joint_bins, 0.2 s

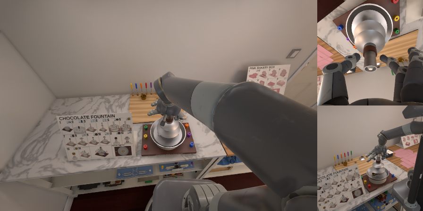R joints -5 -13 18 130 -25 55 -55, 445 119 276, 33 -8 -94, 33 94 4, 56, tips 0 -41 176, 30 109 169, 0 39 178, -30 112 167. Torso joints 770. Base. Camera 21 160 782, 70 3 -71, 4 -100 0

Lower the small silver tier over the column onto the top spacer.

128 128 126 121 127 135 122 97 128 128 128 128 135 122 128 128 128 128 134 123 128 128 128 128
